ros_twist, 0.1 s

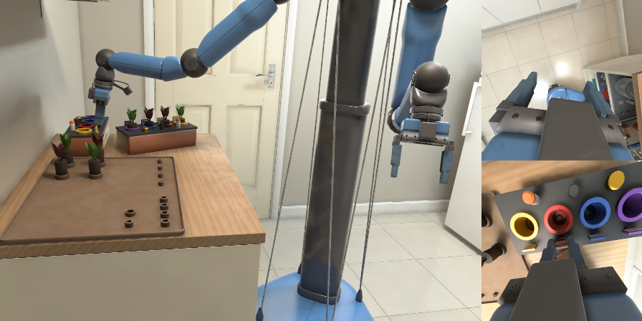R 233 -813 104, 10 -14 -98, -81 -58 0, 26. L 410 273 177, 37 7 -93, 17 -99 -1, 94. Base. Camera 1378 248 495, -87 -37 -33, -41 91 5

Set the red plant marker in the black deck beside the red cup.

right_twist: {linear: {x: 0.010, y: 0.001, z: -0.028}, angular: {x: 0.00, y: 0.00, z: 0.00}}
right_gripper: {position: 0.022}
left_twist: {linear: {x: 0.000, y: 0.000, z: 0.000}, angular: {x: 0.00, y: 0.00, z: 0.00}}
left_gripper: {position: 0.094}
cmd_vel: {linear: {x: 0.000, y: 0.000}, angular: {z: 0.00}}
